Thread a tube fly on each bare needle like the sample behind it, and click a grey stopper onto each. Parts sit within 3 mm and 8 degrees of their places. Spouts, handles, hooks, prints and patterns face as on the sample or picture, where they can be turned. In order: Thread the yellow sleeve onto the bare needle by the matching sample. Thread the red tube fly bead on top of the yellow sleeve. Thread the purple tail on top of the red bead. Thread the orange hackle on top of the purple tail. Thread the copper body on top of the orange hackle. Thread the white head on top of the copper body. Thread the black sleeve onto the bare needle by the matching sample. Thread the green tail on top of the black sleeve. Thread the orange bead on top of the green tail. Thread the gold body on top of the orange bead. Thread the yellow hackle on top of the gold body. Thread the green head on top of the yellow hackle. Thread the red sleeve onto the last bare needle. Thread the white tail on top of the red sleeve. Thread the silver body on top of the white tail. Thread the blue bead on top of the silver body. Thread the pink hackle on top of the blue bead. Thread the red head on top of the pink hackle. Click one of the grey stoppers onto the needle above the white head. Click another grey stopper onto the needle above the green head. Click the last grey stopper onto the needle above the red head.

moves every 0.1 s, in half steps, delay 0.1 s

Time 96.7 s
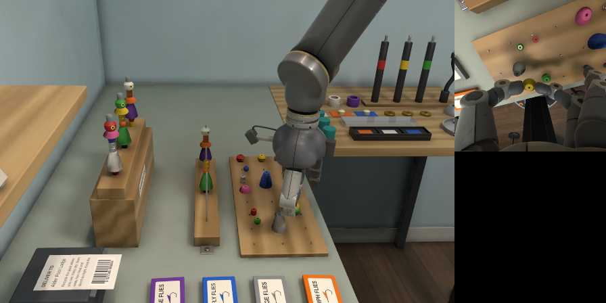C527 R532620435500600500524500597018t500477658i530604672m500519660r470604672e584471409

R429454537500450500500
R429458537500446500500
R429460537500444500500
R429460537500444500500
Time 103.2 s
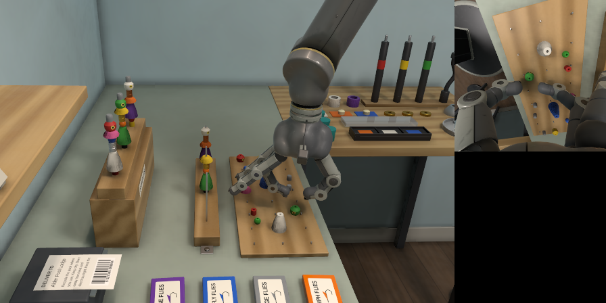C527 R538625442500600500402500521027t500474657i530625657m500524660r470622659e585469427

R500530500
R500528500
R500522500
R502514499
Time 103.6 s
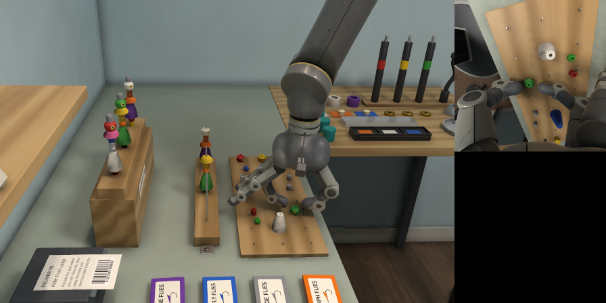C527 R538631442500600500402500521027t500474657i530625657m500524660r470622659e580473428

R502506499
R500502500
hold
R500500500
hold
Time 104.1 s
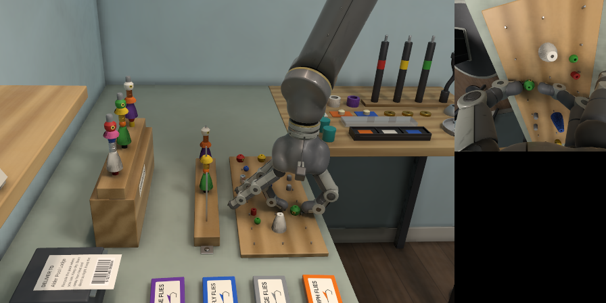C527 R538632442500600500402500521027t500474657i530625657m500524660r470622659e579473428

Rt500504501m500495500r500503498
Rt500505501
Rm500495500
Rt500504500m500494500
Rt500503500m500495500
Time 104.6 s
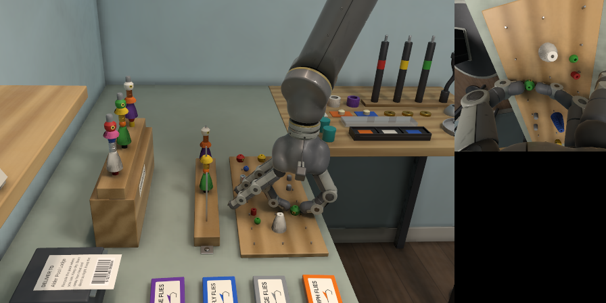C527 R538632442500600500402500521015t500479658i530625657m500517661r470624657e579473428

Rt500503500m500495500
Rt500499499i500499501m500498499
R502502499t500500498i500496503m500497497r500495504
Ri500494505r500493506
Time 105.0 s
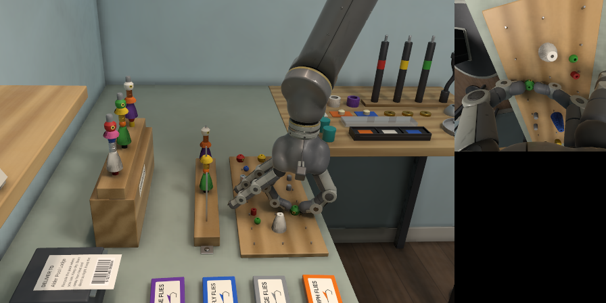C527 R539632442500600500402500521014t500478658i530623659m500515660r470623658e579473428

R500494500t500503499i500493505m500496499r500493506
R498484501i500492506m500497500r500493505
R491472505i500493506r500493505
R481462507500502500500i500495504r500494504
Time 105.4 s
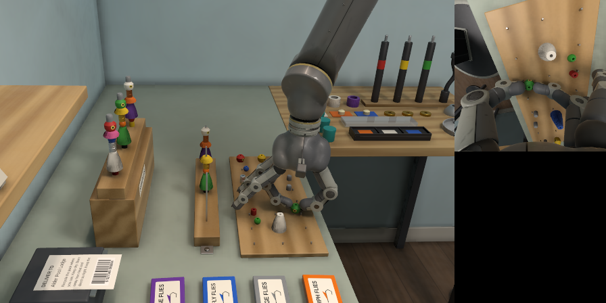C527 R538628442500600500402500521013t500479658i530615664m500516660r470615665e582472427

R473460508500520500500i500496503r500496503
R467464509499540498500t500502499i500499501
R463466510499560498500i500498501
R462468511500574500500
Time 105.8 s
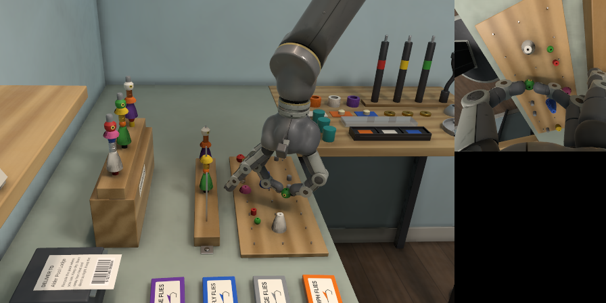C527 R531620444500600500412500548013t500479658i530613667m500516661r470611667e584470424

R463472510500580500500i500501499
R465474510500582500500i500499500
R465478510502584499500
R470480511502586499500
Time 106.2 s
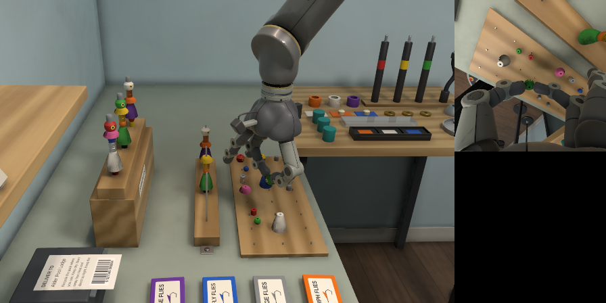C527 R522613447501600500466500594013t500479658i530610668m500516661r470611667e582471418

R469480509500586500500
R469480509501584502500
R470480511501586502500
R469480509500586500500
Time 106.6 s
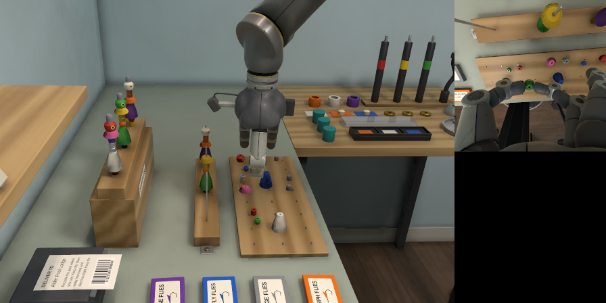C527 R515609449500600500533500595013t500479658i530610668m500516661r470611667e580474411

R469482509500586500500
R469482509500586500500
R467482509500584500500
R466482512500584500500
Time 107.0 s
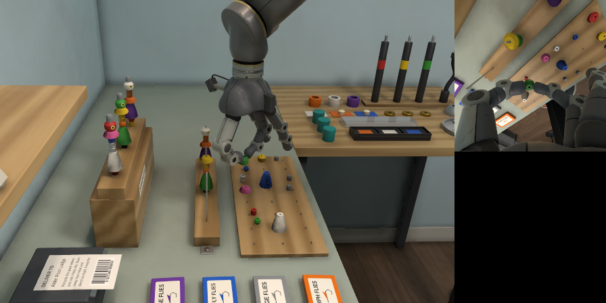C527 R508605451500600500584500554013t500479658i530610668m500516661r470611667e575479404

R466482512500584500500e474536462
R463482510500584500500e473538464
R460480512502580499500
R458480514500576500500
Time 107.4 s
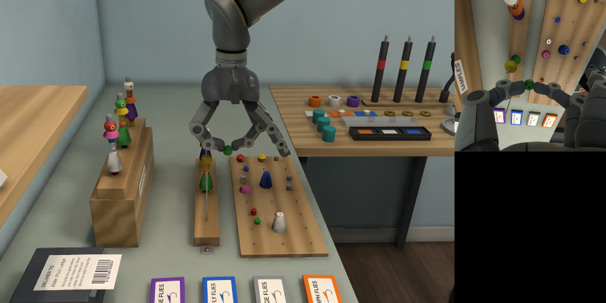C527 R501601453500600500600500500013t500479658i530610668m500516661r470611667e569488397

R460484512501564502500
R464486512500546500500
R471492508500526500500
R479500508
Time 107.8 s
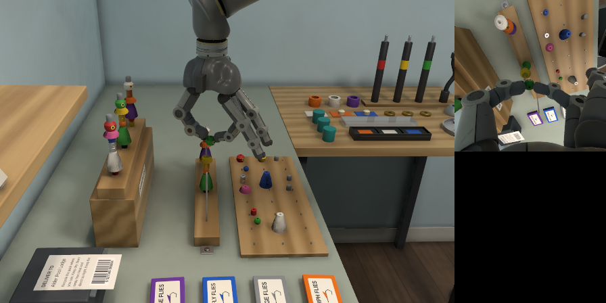C527 R493598456501600500593499463013t500479658i530610668m500516661r470611667e563495396

R490500503501502502500
R498500501
hold
hold
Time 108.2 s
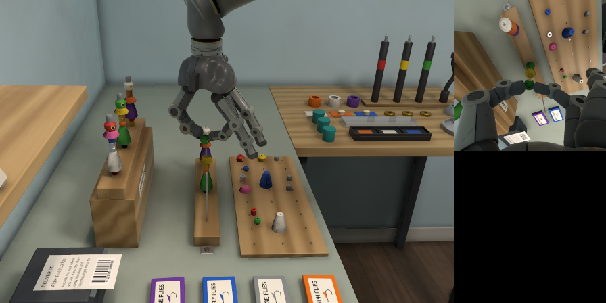C527 R491598456500600500593500462013t500479658i530610668m500516661r470611667e562495396

R502506499500508500500
R504512499500516500500
R502514499500512500500
R500514500
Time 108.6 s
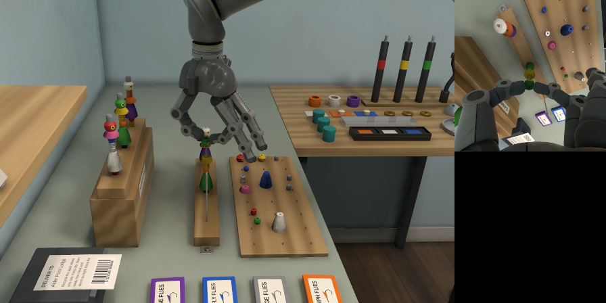C527 R491600456500600500589500455013t500479658i530610668m500515661r470611667e562497395

R501518502
R501522502i500501500m500496498
R500522500
R500518500
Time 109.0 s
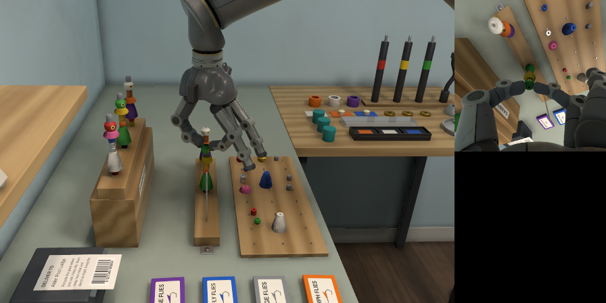C527 R492604456500600500589500455013t500479658i530611668m500515661r470611667e560499395

R500510500
hold
hold
R500500500500510500500
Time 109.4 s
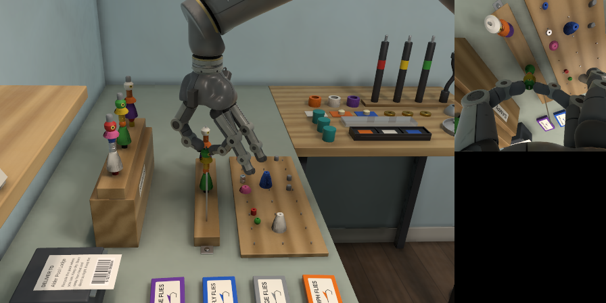C527 R492606456500600500589500454013t500479658i530611668m500515660r470611667e560499395

R500500500500518500500
R500500500500514500500
hold
hold
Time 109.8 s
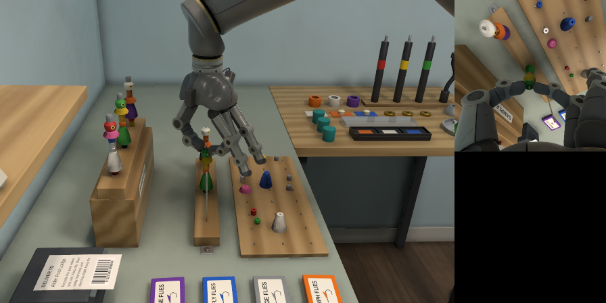C527 R492606456500600500585500447013t500479658i530611668m500515660r470611667e560501394

Rm500497498
Rt500501500m500499500
Rt500499500m500501500
Rt500497500m500502500
Rt500496500m500504500
Rt500497500i500505497m500505500r500504497
Rt500499500i500509493r500509494
Ri500510492r500511492
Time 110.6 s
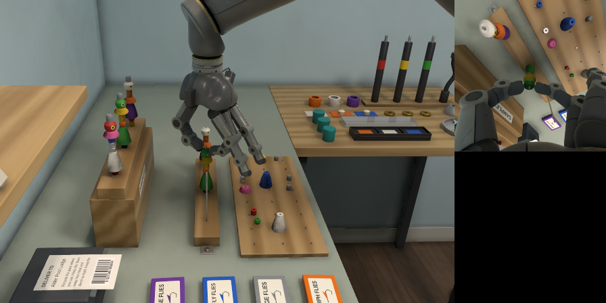C527 R492606456500600500585500447021t500476658i530616665m500520660r470614665e560501394

R500498500t500501500r500509493
R500486500i500509492r500505496
R502476499r500504496
R512474492i500509492
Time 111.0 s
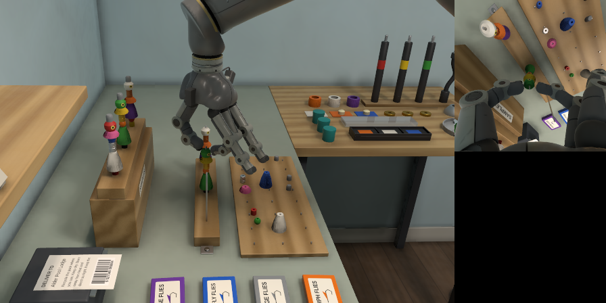C527 R492603456500600500585500447021t500477658i530620661m500521660r470623659e561499394

R525480487500498500500i500505496r500502498
R541494476500488500500i500505496
R555510468499476498500i500502498
R562526463500464500500
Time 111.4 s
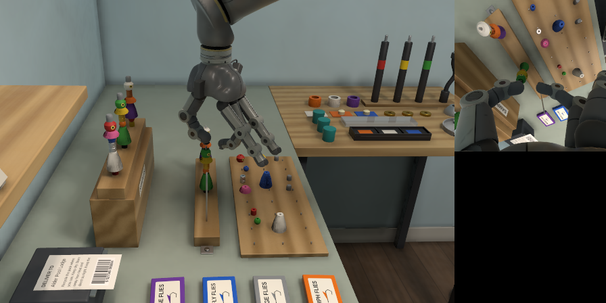C527 R499601452500600500588500453021t500477658i530625657m500521660r470625657e567493390

R562538461500454500500
R558550464499450498500i500502498
R551556469499452498500
R540560478502460499500
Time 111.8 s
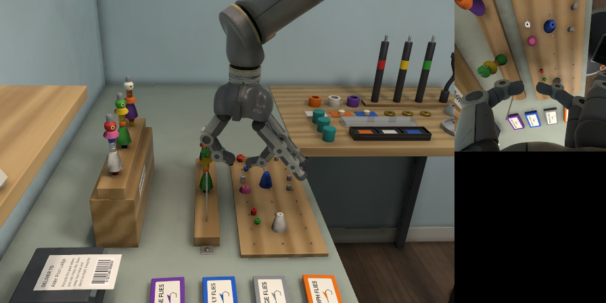C527 R513612443500600500600500491021t500477658i530623659m500521660r470625657e574487389

R525556487500472500500
R512544492499486498500
R506528498500494500500
R502512499500498500500
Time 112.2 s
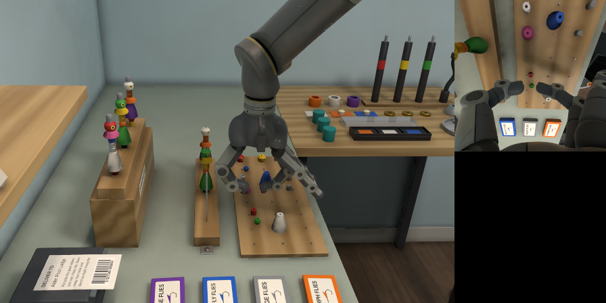C527 R517622441500600500600500506021t500477658i530623659m500521660r470625657e571488389

hold
R500500500
hold
R500502500
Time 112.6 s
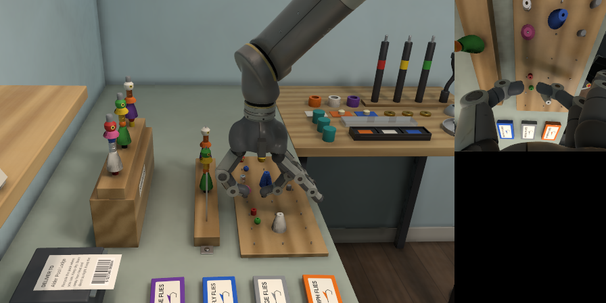C527 R517623441500600500600500506021t500477658i530623659m500521660r470625657e571489389

R502510499
R504520499
R502526499
R500530500
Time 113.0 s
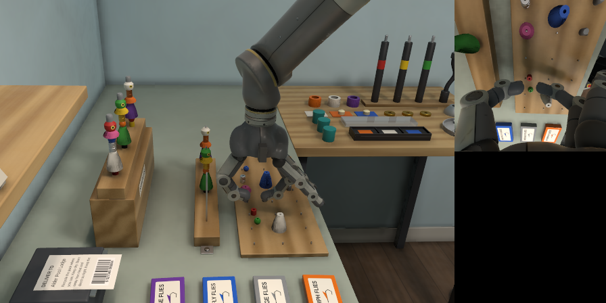C527 R517627441500600500600500505021t500477658i530623659m500521660r470625657e569491389

R500528500
R500524500
R500514500
R500506500
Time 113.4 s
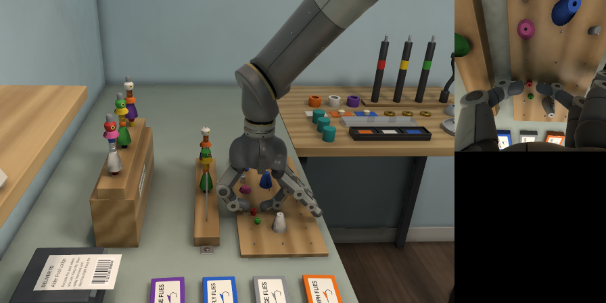C527 R517632441500600500600500505021t500477658i530623659m500521660r470625657e567494390

R500502500
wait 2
Rt500505500i500502498m500494500
hold
Rt500505500
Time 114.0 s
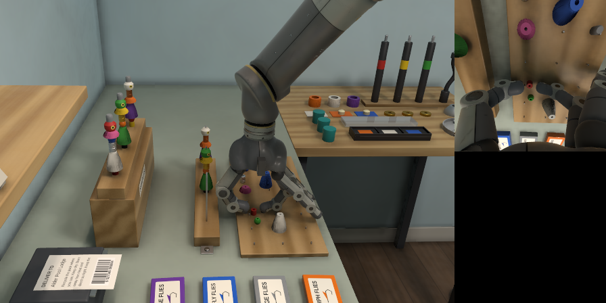C527 R517632441500600500600500505014t500479658i530622659m500517661r470625657e566494390

Rt500504500m500494500
Rt500503500m500494500
Rt500503500
Rt500499499m500499499
